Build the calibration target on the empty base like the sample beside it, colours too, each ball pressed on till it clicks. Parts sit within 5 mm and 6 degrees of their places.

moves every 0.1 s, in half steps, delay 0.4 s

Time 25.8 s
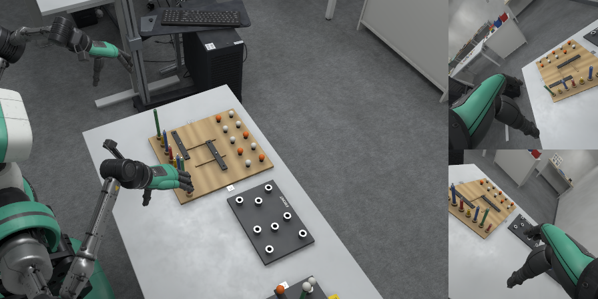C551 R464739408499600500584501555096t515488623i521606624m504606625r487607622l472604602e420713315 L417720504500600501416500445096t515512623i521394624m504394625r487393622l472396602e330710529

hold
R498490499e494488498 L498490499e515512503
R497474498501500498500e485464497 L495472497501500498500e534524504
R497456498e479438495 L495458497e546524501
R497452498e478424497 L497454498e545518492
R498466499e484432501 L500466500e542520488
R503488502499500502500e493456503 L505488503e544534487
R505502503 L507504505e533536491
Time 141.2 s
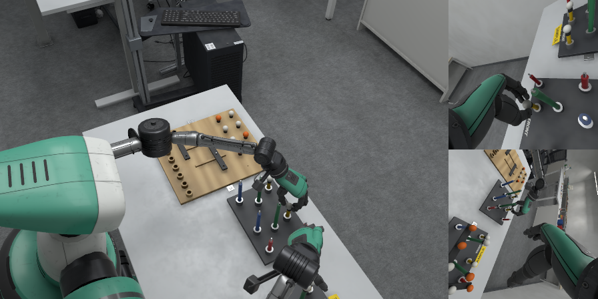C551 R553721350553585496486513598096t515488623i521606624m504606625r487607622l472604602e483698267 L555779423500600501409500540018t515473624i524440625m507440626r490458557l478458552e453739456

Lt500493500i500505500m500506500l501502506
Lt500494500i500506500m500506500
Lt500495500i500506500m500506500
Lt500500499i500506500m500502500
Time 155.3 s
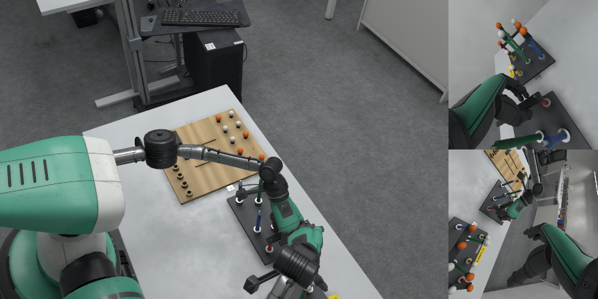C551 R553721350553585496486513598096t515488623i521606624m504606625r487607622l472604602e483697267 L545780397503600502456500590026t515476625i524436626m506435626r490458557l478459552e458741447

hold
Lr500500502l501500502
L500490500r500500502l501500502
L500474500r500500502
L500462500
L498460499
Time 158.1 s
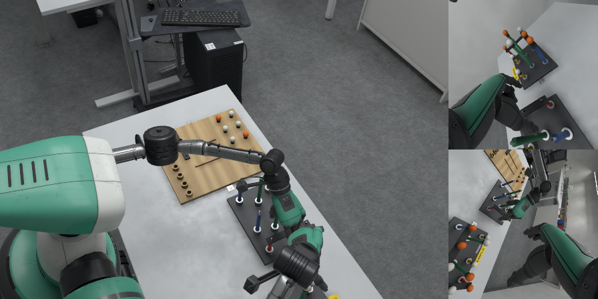C551 R554721350553585496486513598096t515488623i521606624m504606625r487607622l472604602e483697267 L545770397503600502456500590060t515504624i515403625m506456574r490459566l479461559e458737447

L430504590499496502500t501490490i501510495
L430508590500496503500t501488496i501509499
L430508590500496503500t501489499i500505500
L430508590499496502500t501490499i501505500e422510562
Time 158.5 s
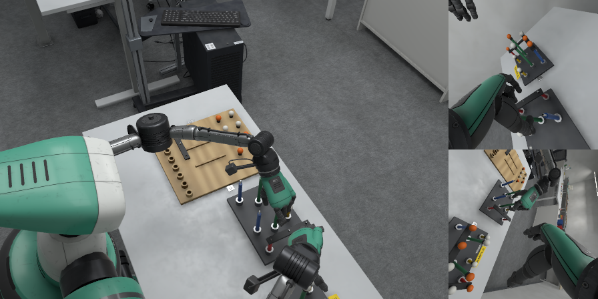C551 R553721350553585496486513598096t515488623i521606624m504606625r487607622l472604602e483698267 L537762408504600501455501589034t516488613i516422610m506456574r490459566l479461559e453735457

L430508590499496502500t500498499i501504498m500500499e418506557
L430508590t499507500i500501500m500500499
L430508590499496504500t500503500i500502500m500501500
L431506591t501498500i500501501m500500501
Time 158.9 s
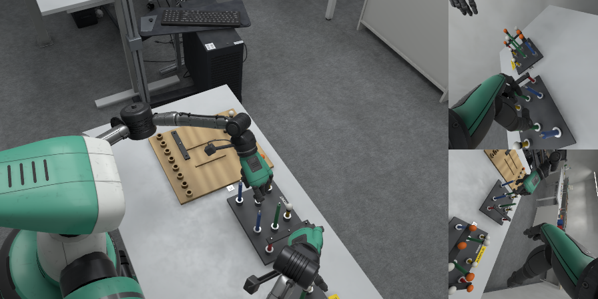C551 R553721350553585496486513598096t515488623i521606624m504606625r487607622l472604602e483698267 L524764424504600501452500588018t517476607i517431608m506456574r490459566l479461559e438739473

L431506591500496503500t501496500
L430508590499496502500t501495500
L430506590499496502500t501490496i502511495m500500498r500500499l500500499e419490521
L431506591500496503500t500501500i500501500m500500499r500501500e422486516
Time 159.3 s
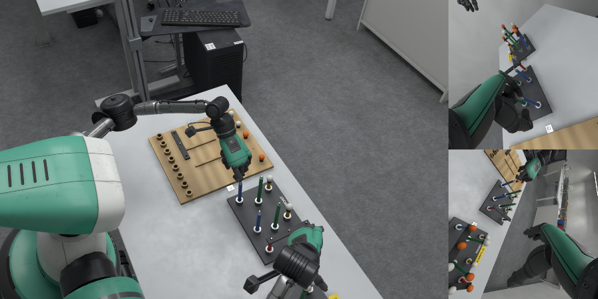C551 R553721350553585496486513598096t515488623i521606624m504606625r487607622l472604602e483698267 L508765444503600501449501586016t517477607i517434607m506457574r490459566l479461559e422740483

L432506589500496503500t499502501i499498501m500500501l500500501e426486512
L431508588499496502500t500503502m500500501r500500501l500500501e431488508
L432508589499496502500
L431506591500496503500t500499500
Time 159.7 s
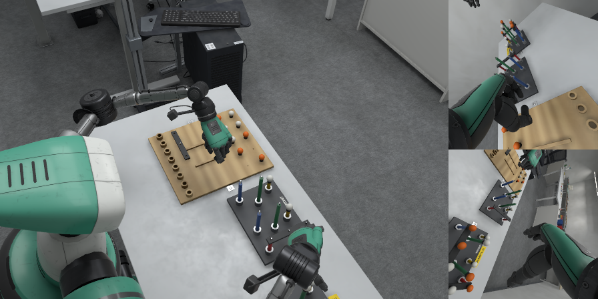C551 R553721350553585496486513598096t515488623i521606624m504606625r487607622l472604602e483698267 L496767460502600500447501585009t518470606i518437607m506457574r490459566l479461559e405740488

L431508591500496503500
L431512588502494501500
L439534577
L451562563
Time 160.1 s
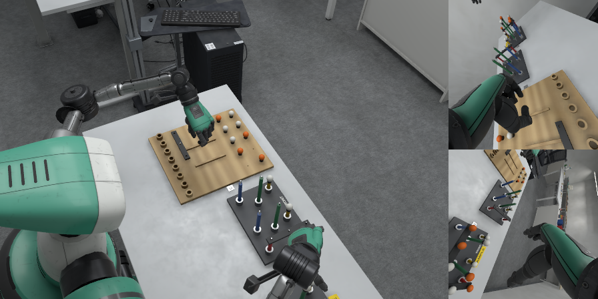C551 R553721350553585496486513598096t515488623i521606624m504606625r487607622l472604602e483698267 L482768478502600500445501583010t518471607i518436608m506457574r490460566l478461560e390737490

L470588540499500502500
L487600518
L498590503
L498568499
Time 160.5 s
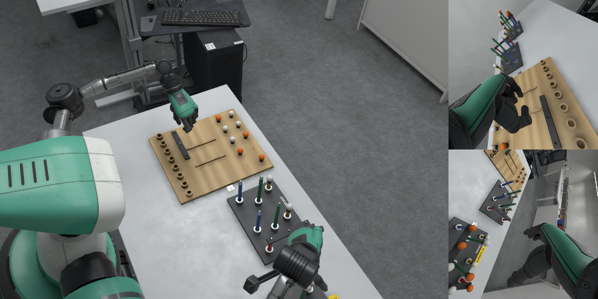C551 R553721350553585496486513598096t515488623i521606624m504606625r487607622l472604602e483698267 L467773497501600500442500582010t517471607i517435608m506457574r490460566l478461560e380735489

L498538499
L498516499
hold
hold
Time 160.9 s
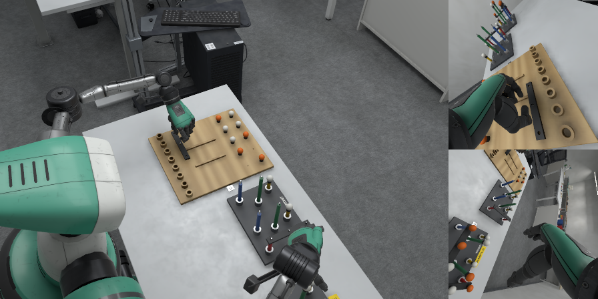C551 R553721350553585496486513598096t515488623i521606624m504606625r487607622l472604602e483698267 L465790501500600499442501581010t517471607i517435608m506457574r490460566l478461560e378738489

hold
L501510498502500501500
L501522498
L501530498
L500526500
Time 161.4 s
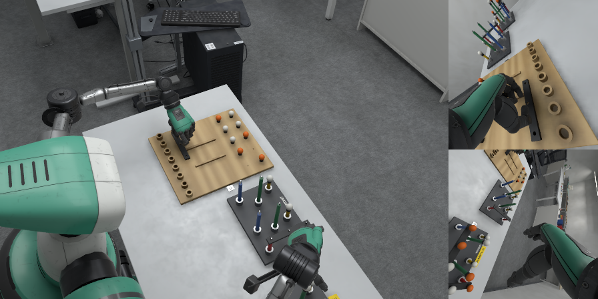C551 R553721350553585496486513598096t515488623i521606624m504606625r487607622l472604602e483698267 L465795501500600500442501582010t517471607i517435608m506457574r490460566l478461560e378739489

L500516500e500494500
Le500494500
hold
hold
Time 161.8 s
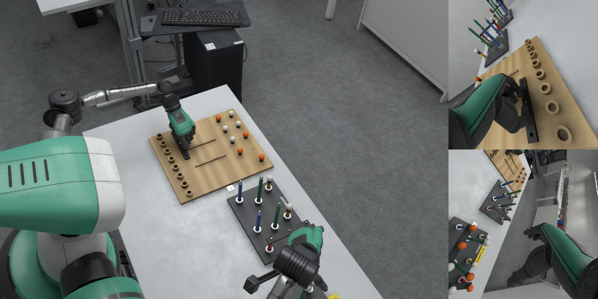C551 R553721350553585496486513598096t515488623i521606624m504606625r487607622l472604602e483698267 L465799501500600500442500582010t517471607i517435608m506457574r490460566l478461560e379740489

hold
Lt500495500i500504501
hold
L499502502i500505501
